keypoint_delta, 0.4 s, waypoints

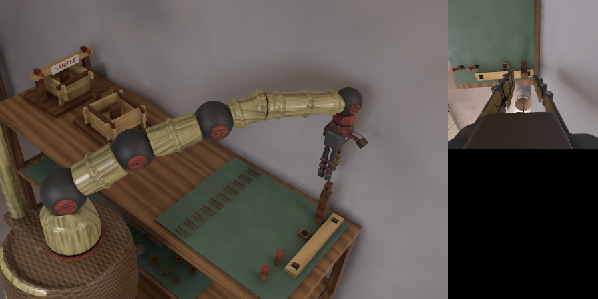R 408 1101 1179, 0 100 1, 65 0 76, 44. Base. Camera 2161, 3 66 75, 100 -5 0

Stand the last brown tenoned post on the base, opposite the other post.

R511511495501501499501500499 B500500500
